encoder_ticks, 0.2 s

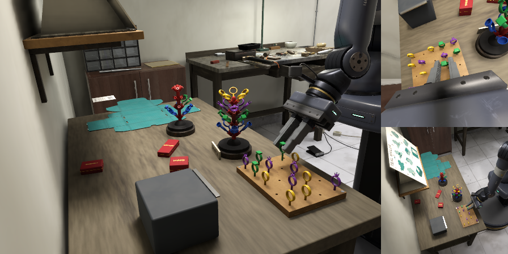R joints -27 43 119 -132 30 -17, 483 125 873, 69 -6 -72, -11 -99 -2, 21. Torso joints 521. Base. Camera 918 552 1151, -41 -84 -36, -89 46 -6
1737,2540,3402,541,2395,1849,21,521,0,0,2048

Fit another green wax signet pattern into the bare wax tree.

1750,2449,3400,722,2328,1753,20,521,0,0,2048
